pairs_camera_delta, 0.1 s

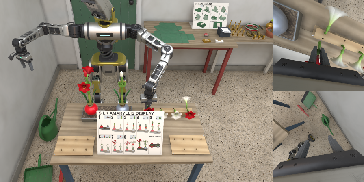R -815 -175 1594, -3 73 68, -91 -30 29, 64. L 79 115 1528, -4 69 72, 99 -8 13, 11. Base. Camera 1254, 3 -73 -68

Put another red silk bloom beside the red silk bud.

R: position x=+0 y=+0 z=+0 | L: position x=-28 y=-15 z=-45 rotation rx=+0.2 ry=-8.1 rz=-8.3 grip=-11 | base forward=+0 left=+0 turn_left=+0.0
